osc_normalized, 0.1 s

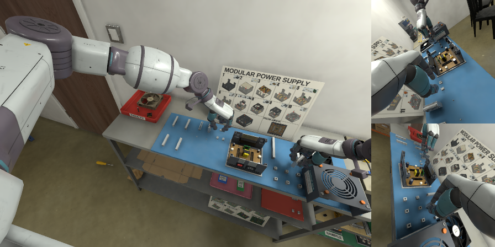R 556 -339 941, 0 1 -100, 70 71 0, 0, tips 22 45 153, 24 75 155, 9 56 78. L 645 -15 949, 4 -8 -100, 2 100 -8, 7, tips 22 -38 153, 24 -77 155, 9 -54 93. Base. Head 14 48. Camera 138 19 1519, 64 16 -75, 25 -97 0

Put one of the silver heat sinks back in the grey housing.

[0.000, 0.000, 0.000, 0.000, 0.000, 0.000, 1.00, 0.000, 0.000, 0.000, 0.000, 0.000, 0.000, 0.000, 0.000, 0.000, 0.057, 0.077, -0.017, 0.003, 0.015, 0.018, 0.91, -0.007, 0.048, 0.020, -0.013, -0.059, 0.023, 0.000, -0.004, 0.024, 0.000, 0.000, 0.000, 0.000, 0.000]
